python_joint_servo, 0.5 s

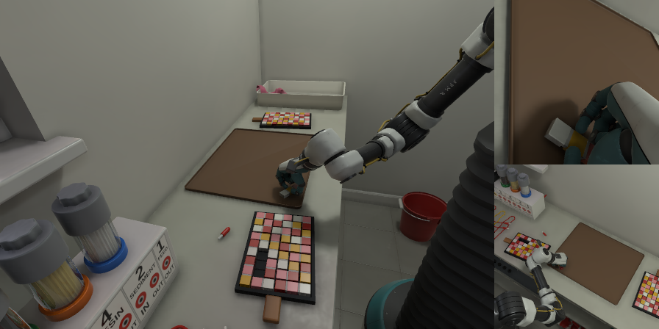R joints 0 27 99 -10 -96 87, 364 -479 10, 0 0 -100, 5 -100 0, 8, tips 18 30 106, 18 62 108, 7 44 72, -10 40 63, -21 39 57. Torso joints 364. Base. Camera 814 -2 526, -45 -72 -53, -82 57 -7
arm.servo_j([0.003, 0.471, 1.729, -0.178, -1.678, 1.516])
arm.gripper.move(0.008)
arm.move_thumb(0.018, 0.030, 0.106)
arm.move_index(0.018, 0.062, 0.108)
arm.move_middle(0.007, 0.044, 0.072)
arm.move_ring(-0.010, 0.040, 0.063)
arm.move_little(-0.021, 0.039, 0.057)
torso.move(0.364)
base.move(0.000, 0.000, 0.000)

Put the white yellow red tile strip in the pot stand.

arm.servo_j([0.042, 0.478, 1.787, -0.170, -1.750, 1.464])
arm.gripper.move(0.000)
arm.move_thumb(0.018, 0.036, 0.103)
arm.move_index(0.019, 0.055, 0.105)
arm.move_middle(0.007, 0.044, 0.067)
arm.move_ring(-0.010, 0.040, 0.058)
arm.move_little(-0.021, 0.039, 0.053)
